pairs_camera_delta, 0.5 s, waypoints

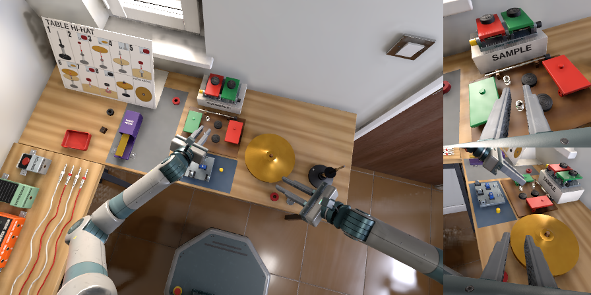R 210 127 899, -62 -32 71, 64 -73 22, 26. L -68 -67 1051, 35 -53 78, 90 43 -11, 22. Base. Camera 1051, 1 -28 -96

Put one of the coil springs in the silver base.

R: position x=+0 y=+0 z=+0 | L: position x=+0 y=+9 z=+29 | base forward=+0 left=+0 turn_left=+0.0
